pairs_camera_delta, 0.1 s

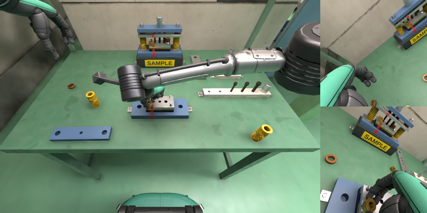R -42 -17 499, 0 59 81, 30 -77 56, 17, tips 12 29 124, 25 61 126, 6 60 125, -10 42 56, -22 42 51. L -286 -175 391, -1 63 78, 0 78 -63, 71, tips 15 -4 124, 24 -89 125, 6 -89 125, -10 -40 66, -21 -39 59. Base. Head 0 44. Camera 459, 0 -62 -79

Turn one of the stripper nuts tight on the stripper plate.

R: position x=-5 y=+0 z=-1 rotation rx=-0.5 ry=+18.6 rz=+22.9 grip=-15 thumb thumb_x=+9 thumb_y=+23 thumb_z=-8 index index_x=-3 index_y=-12 index_z=-4 middle middle_x=+0 middle_y=-6 middle_z=-3 ring ring_x=+0 ring_y=+1 ring_z=+0 little little_x=+0 little_y=+0 little_z=+0 | L: position x=-1 y=+0 z=+1 rotation rx=+0.0 ry=+0.1 rz=-0.1 grip=-1 thumb thumb_x=+0 thumb_y=+0 thumb_z=+0 index index_x=+0 index_y=+0 index_z=+0 middle middle_x=+0 middle_y=+0 middle_z=+0 ring ring_x=+0 ring_y=+0 ring_z=+0 little little_x=+0 little_y=+0 little_z=-1
